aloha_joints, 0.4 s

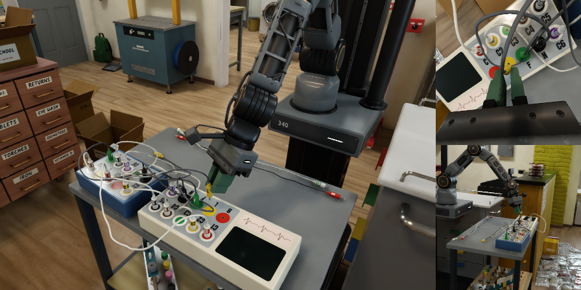R joints -3 36 101 -34 22 55, 605 -8 961, 41 -18 -89, -39 -92 1, 11. Torso joints 558. Base. Camera 1004 283 1372, -69 -50 -53, -59 81 1
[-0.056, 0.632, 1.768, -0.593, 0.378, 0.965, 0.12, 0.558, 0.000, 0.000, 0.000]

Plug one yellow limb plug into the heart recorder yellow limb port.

[-0.058, 0.678, 1.773, -0.724, 0.325, 1.105, 0.08, 0.558, 0.000, 0.000, 0.000]
